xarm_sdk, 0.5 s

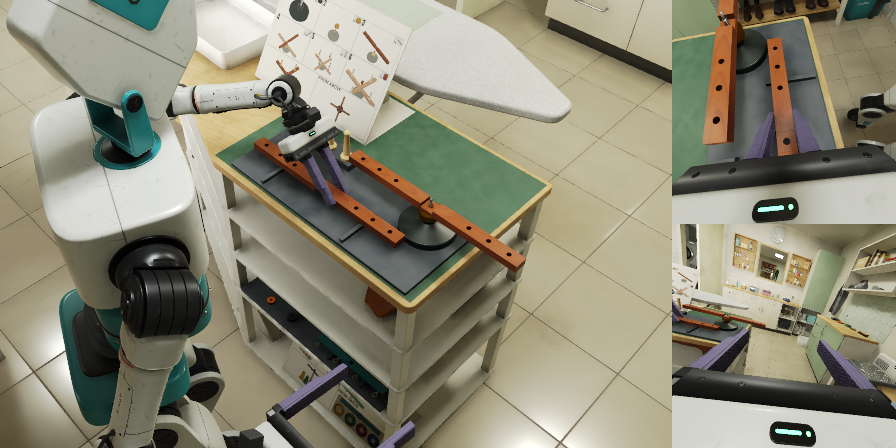R 286 -431 231, 95 30 -7, 31 -94 12, 128. L 485 163 35, 23 -57 -79, -93 -37 0, 31. Base. Camera 42 -877 1143, 27 63 -73, 92 -39 0
right.set_servo_cartesian([286.2, -431.0, 231.4, 119.2, -81.8, 78.8])
right.set_gripper_position(850)
left.set_servo_cartesian([484.8, 163.4, 35.1, -179.9, -37.9, -68.5])
left.set_gripper_position(209)
base.move(0.0, 0.0, 0.0)

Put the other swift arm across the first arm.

left.set_servo_cartesian([488.5, 161.4, 88.1, -179.9, -38.0, -66.8])
left.set_gripper_position(2)
base.move(-0.2, 0.0, 0.0)
